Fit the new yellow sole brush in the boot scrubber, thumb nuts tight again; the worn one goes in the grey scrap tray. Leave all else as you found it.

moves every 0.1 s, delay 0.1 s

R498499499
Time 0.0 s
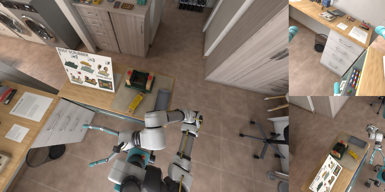C569 R446631245407536495501516599175t500404700i583548700m417548700e578659272

hold
R498496498e501501497
R498492498e501498495
R498487497e501494492
R498482497501500499500e501490489
R498478498e501486485
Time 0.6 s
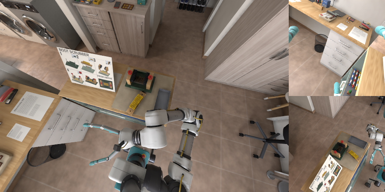C569 R447631247407536495501516599175t500404700i583548700m417548700e579660274

R498473498e501483483
R498469498e501480482
R498465498e501477482
R498463499e501474482
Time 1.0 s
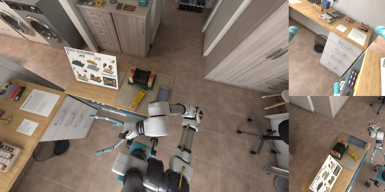C569 R451633257407537495501515599175t500404700i583548700m417548700e582663281

R498463499e501474482
R498465499e501475482
R499466500e501476483
R499469500e501478484
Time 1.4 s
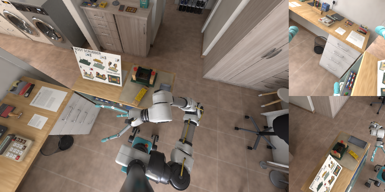C569 R455634270407537495501515599175t500404700i583548700m417548700e587665289

R499469500e501478485
R498469500e501477486
R498470500e501477486
R498471500e501478486
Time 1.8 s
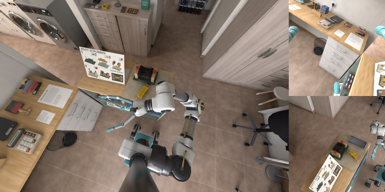C569 R459635282407537495501515599175t500404700i583548700m417548700e590668296

R499471500e501477486
R499469500e501475487
R499469500e501475488
R498469500e500476489
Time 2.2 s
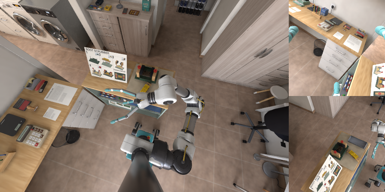C569 R463635291407537495501515599175t500404700i583548700m417548700e593669302

R498469500e500476489
R498468500e500474490
R499468500e501474490
R499468500e501474491
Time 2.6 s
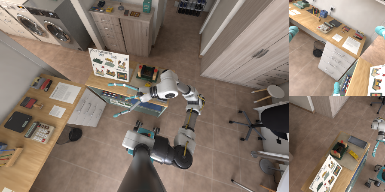C569 R466635299407537495501515599175t500404700i583548700m417548700e596671306

R499469500e501474491
R499469500e501474492
R498470500e501475492
R498468500500500500500e501473493
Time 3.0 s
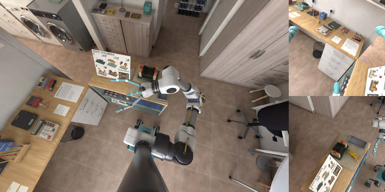C569 R468636305407537495501515599175t500404700i583548700m417548700e597671310

R498467500e501472494
R498467500e501472494
R499469500e501473495
R499470500e501474496
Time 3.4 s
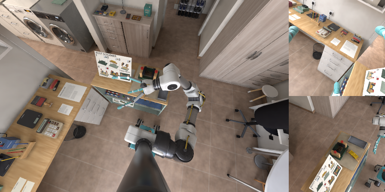C569 R470636310407537495501515599175t500404700i583548700m417548700e599672313

R499472500e501477496
R498471500e500476496
R498470500e500475496
R498468500e500472497
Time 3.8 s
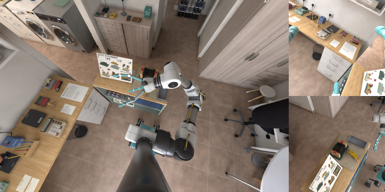C569 R471636312407537495501515599175t500404700i583548700m417548700e599673314

R498467500499500500500e501471497
R498468499e501471497
R498469499e501472497
R498471499e501475497
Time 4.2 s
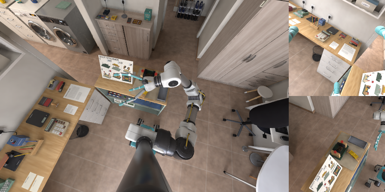C569 R471636314407536495501515599175t500404700i583548700m417548700e599673315

R498474499e502477497
R498479499e501482497
R498484499e501487498
R498488499
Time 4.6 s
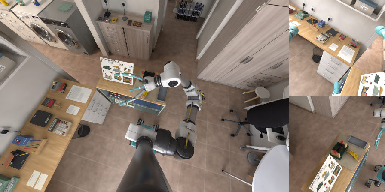C569 R471638314407536495501516599175t500404700i583548700m417548700e599675315

hold
hold
hold
hold
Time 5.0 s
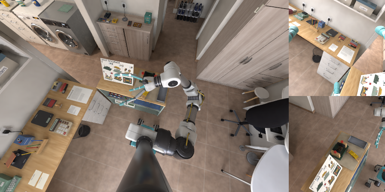C569 R471638314407536495501516599175t500404700i583548700m417548700e599675315

hold
hold
B501506501
B504516502
R496500501 B507529503
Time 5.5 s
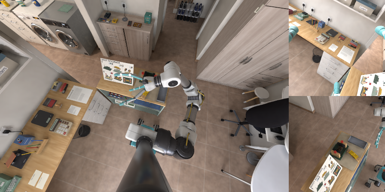C569 R471637315407536495501516599175t500404700i583548700m417548700e598675316

B510541504
B511551506
B513558507
B515563508
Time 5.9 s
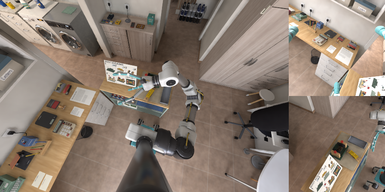C569 R467637316407536495501516599175t500404700i583548700m417548700e592674318

B516566508
B515566508
B515564507
B514560507
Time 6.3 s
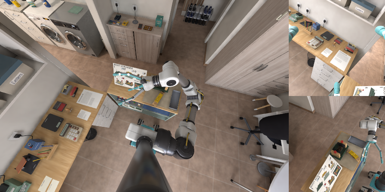C569 R469638315407537495501516599175t500404700i583548700m417548700e597675316

B513554507
B510546506
B508536504
B506525503
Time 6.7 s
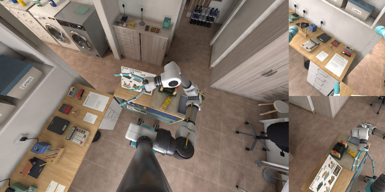C569 R472638314407537495501516599175t500404700i583548700m417548700e602675314

B503512502
hold
hold
hold
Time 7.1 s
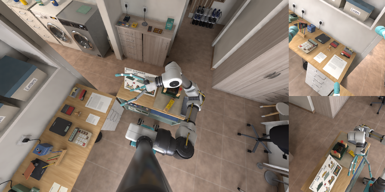C569 R474638313407537495501516599175t500404700i583548700m417548700e604676312

hold
hold
hold
hold
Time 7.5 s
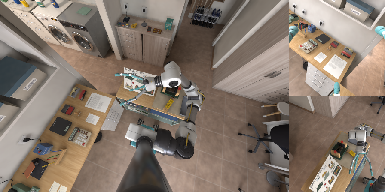C569 R472637314407536495501516599175t500404700i583548700m417548700e599675315

hold
hold
hold
hold
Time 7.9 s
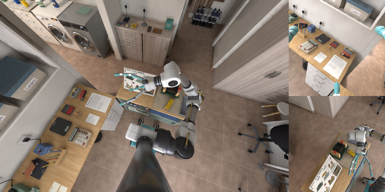C569 R471637315407536495501516599175t500404700i583548700m417548700e599675315

R498499498498500500500
R499498496495500501500
R500497494490500502500e505504496
R501495491485501503500e508505494
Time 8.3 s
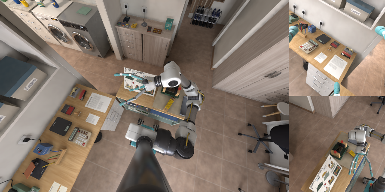C569 R471637314407536494501517598175t500404700i583548700m417548700e599675315

R503493488478501503500e510505493
R505491485471501504500e514507490
R507488484464501505500e516509488
R509485485458501505500e518510486
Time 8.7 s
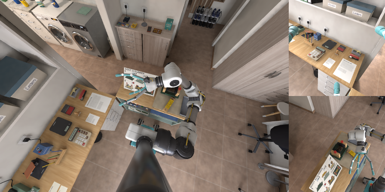C569 R473635311406531489501536593175t500404700i583548700m417548700e602676314

R511481486451501505500e518512485
R514477489445501505500e521513482
R516473494438501505500e522514480
R519471501432500505500e524515477
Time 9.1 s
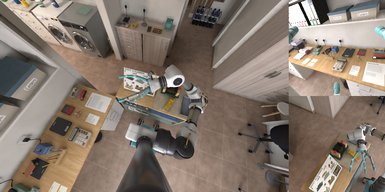C569 R476630306404518478499575566175t500404700i583548700m417548700e607679309

R522469510426499505500e525515475
R524469521421498505500e525516473
R526471532416497504500e526515471
R529476545411496505500e525515469
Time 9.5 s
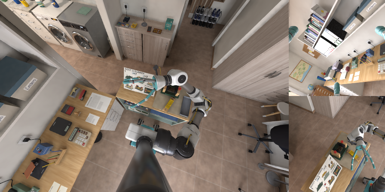C569 R483619307404494473495600498175t500404700i583548700m417548700e614682303

R531484557407495506500e527515466
R534494568404494507500e527514464
R537507578402492509500e527513462
R539523585400492512500e526511461
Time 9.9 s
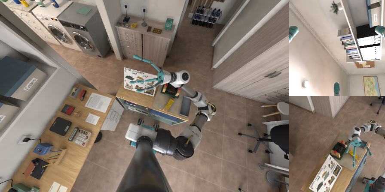C569 R492611324406469488492555417175t500404700i583548700m417548700e622686293

R541540589398492515500e525509460
R542558588397492518500e525509458
R545575584398494522500e524507457
R550592580398497525500e523506455
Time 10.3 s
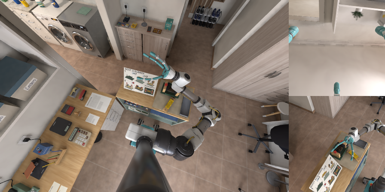C569 R505619352411459520501454411175t500404700i583548700m417548700e629688282

R560605575400503527500
R573614568402510529500
R588616557408518528500
R596613540415524526500e521491451
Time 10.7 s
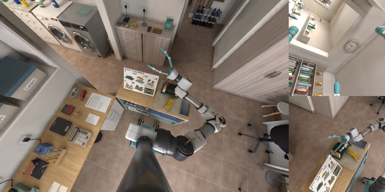C569 R524650379420477556524403495175t500404700i583548700m417548700e636689269

R598605521423526522500e519489453
R593595502431527520500e516488456
R584586486437525518500e515485459
R574577472443524517500e512485463
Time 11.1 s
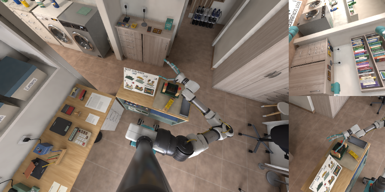C569 R554686391438517577554439557175t500404700i583548700m417548700e641687255

R563567463449522515500e510485467
R552556458454520513500e509486469
R542546456460518512500e507487473
R534538457465516510500e506487476
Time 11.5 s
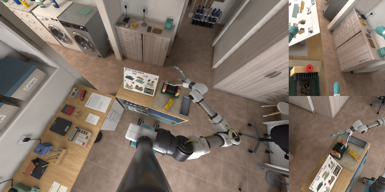C569 R576710382450550571576486563175t500404700i583548700m417548700e644683245

R527529460470513508500e504490481
R520522466476510506500
R514515473482508505500
R508510481487505503500
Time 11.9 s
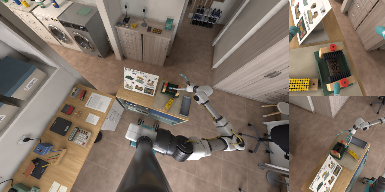C569 R586722369454567558585514551175t500404700i583548700m417548700e646680239

R504505488
hold
hold
hold
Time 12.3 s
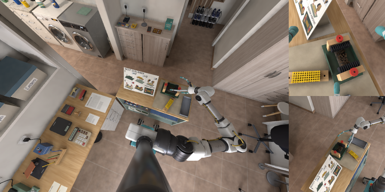C569 R589725363454572553587522545175t500404700i583548700m417548700e646679237

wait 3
R496498499
hold
R496498499
R497498499
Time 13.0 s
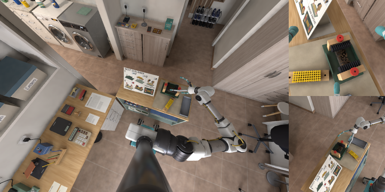C569 R589725363454572552587522545175t500404700i583548700m417548700e646679237

hold
hold
R505508506495502497500t500504500i497498500m503498500
R511518512490503494500t500509500i492495500m508495500
R516526519484505490500t500512500i490494500m510494500
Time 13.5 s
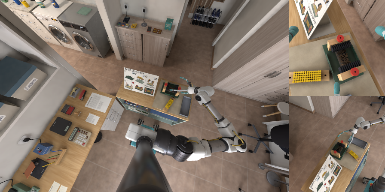C569 R589726363455573552587522545175t500405700i582547700m418547700e646679238

R518529522480506488500t500511500i490495500m510495500
R518529522478506486500t500511500i490495500m510495500
R517528520477507485500t500511500i490495500m510495500
R516527520477507483500t500511500i491494500m509494500
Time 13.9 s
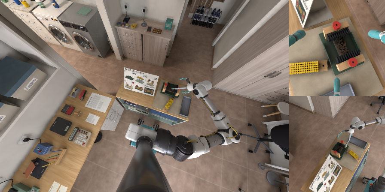C569 R595735368465585539591520536146t500421700i568540700m432540700e643683252

R516527520478508483500t500511500i491494500m509494500
R517529521478508482500t500511500i491494500m509494500
R518530521479508482500t500511500i490495500m510495500
R518530521481507484500t500511500i490495500m510495500
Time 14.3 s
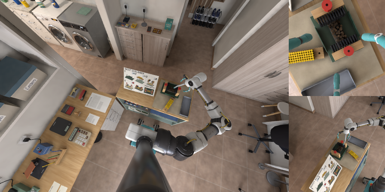C569 R602745373482596520596513525116t500436700i556532700m444532700e637684270

R517528519484506486500t500511500i490494500m510494500
R512520513489504490500t500512500i490494500m510494500
R507511507t500512500i490494500m510494500
Rt500501500i498499500m502499500
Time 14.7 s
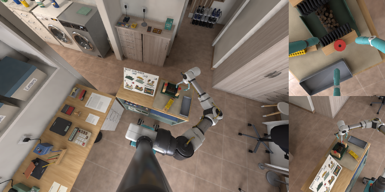C569 R608754378497600501598503518086t500451700i543525700m457525700e628684286

Rt500507499i490494499m510494499
Rt500503500i498499500m502499500
Rt500501500
R498500499501502500500t500501500i500500501m500500501
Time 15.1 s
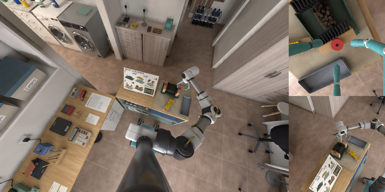C569 R610756378500600499599500517066t500460699i534520699m466520699e626684288

R499507499501515500500t500501500i499499500m501499500
R499515499501529500500e498509499
R499521499500542500500e496511500
R499523500500548500500e494514500
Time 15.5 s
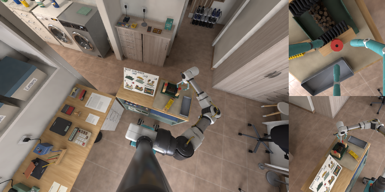C569 R610757378500600500600500506067t500460700i535520700m466520700e626686287

R499521500500549499500e494514499
R499520499501546499500
R499518499501539499500
R499516499501531500500
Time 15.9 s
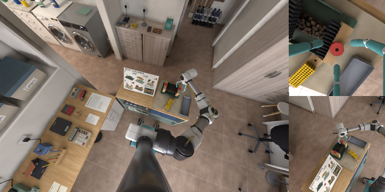C569 R610764378500600500590500457067t500460700i534520700m466520700e625690287

R499511499500520500500
hold
hold
hold
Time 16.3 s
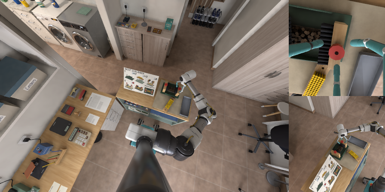C569 R610769378500600500576500435067t500460700i534520700m466520700e623693287

hold
hold
Rt500506500i495497500m505497500
Rt500511500i490494500m510494500
R498499499t500512500i489494500m511494500
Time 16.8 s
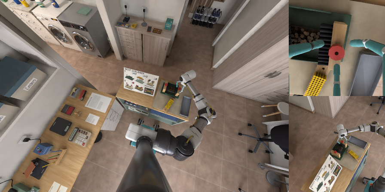C569 R610769378500600500575500434060t500464700i532518700m468518700e623693287

Rt500512500i489494500m511494500
Rt500504499i495497499m505497499
R498498499t500511497i486492496m513492496
Rt500501500i499499500m501499500
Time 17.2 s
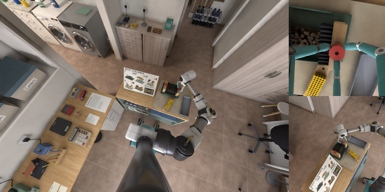C569 R610769378500600500575500434031t500478698i519511699m481511699e623693287

Rt500508498i489494497m511494497
Rt500516495i479488492m521488492
Rt500522492i472484488m528484488
Rt500520493
Rm526484489
R499498499500488500500
R499498499500466500500i472485489
R499498499500444500500
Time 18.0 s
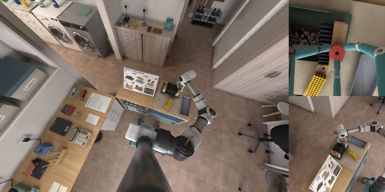C569 R610769378500600500576500435029t500480698i518510699m482511699e623693287

R498498499500430500500e505488501
R498498499500423499500
R499498499500421499500i475483489m528486489
R499498499500420500500
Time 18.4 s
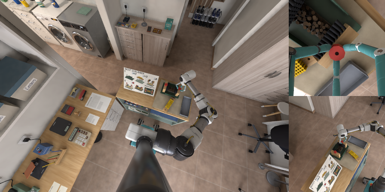C569 R610769378500600500600500493029t500480698i517511699m481510699e624690287

R499498499500420500500e504487502
R499498499499420500500
R499498499500420499500
R499498500500420499500
